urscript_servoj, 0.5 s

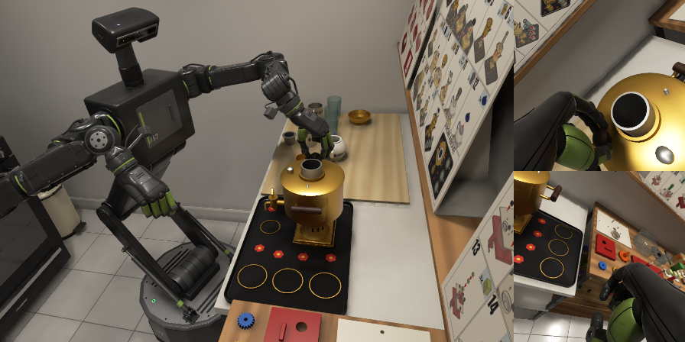R joints 98 81 -76 133 -102 83 -128, 391 -300 257, 0 0 -100, 100 0 0, 8, tips 17 31 106, 18 64 108, 7 43 74, -10 41 66, -22 39 60. L joints 98 24 -86 82 62 -86 69, 604 95 248, -1 0 -100, -98 -19 1, 20, tips 17 -32 124, 24 -65 125, 6 -68 125, -10 -40 61, -21 -39 55. Torso joints 377. Base. Camera 1024 -708 827, -51 65 -56, 83 55 -12
servoj([1.7181, 1.4199, -1.3191, 2.3208, -1.7882, 1.4437, -2.2401]) # right
rq_move(235) # right
set_thumb([0.017, 0.031, 0.106]) # right
set_index([0.018, 0.064, 0.108]) # right
set_middle([0.007, 0.043, 0.074]) # right
set_ring([-0.010, 0.041, 0.066]) # right
set_little([-0.022, 0.039, 0.060]) # right
servoj([1.7161, 0.4141, -1.4932, 1.4353, 1.0905, -1.4996, 1.2044]) # left
rq_move(202) # left
set_thumb([0.017, -0.032, 0.124]) # left
set_index([0.024, -0.065, 0.125]) # left
set_middle([0.006, -0.068, 0.125]) # left
set_ring([-0.010, -0.040, 0.061]) # left
set_little([-0.021, -0.039, 0.055]) # left
set_torso([0.377])
set_base([0.000, 0.000, 0.0000])

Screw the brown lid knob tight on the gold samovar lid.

servoj([1.7165, 1.4232, -1.3199, 2.3189, -1.7882, 1.4410, -2.2437]) # right
set_thumb([0.017, 0.031, 0.107]) # right
set_index([0.018, 0.063, 0.108]) # right
set_little([-0.021, 0.039, 0.060]) # right
servoj([1.6474, 0.5286, -1.3900, 1.4362, 1.2792, -1.2486, 0.5602]) # left
rq_move(243) # left
set_thumb([0.015, -0.038, 0.122]) # left
set_index([0.023, -0.063, 0.125]) # left
set_middle([0.006, -0.065, 0.124]) # left
set_ring([-0.010, -0.042, 0.058]) # left
set_little([-0.021, -0.041, 0.052]) # left
set_base([0.000, 0.000, -0.0002])
